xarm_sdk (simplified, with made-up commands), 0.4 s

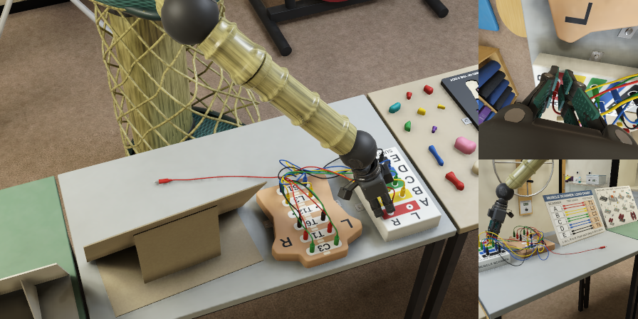R 866 -403 82, 30 21 -93, -63 77 -3, 11. Camera 1133 -1498 1464, -35 57 -74, 86 50 -2
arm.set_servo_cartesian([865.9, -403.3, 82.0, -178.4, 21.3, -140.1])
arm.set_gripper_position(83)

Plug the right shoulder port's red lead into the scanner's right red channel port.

arm.set_servo_cartesian([865.2, -402.9, 69.9, -178.7, 20.9, -140.2])
arm.set_gripper_position(1)
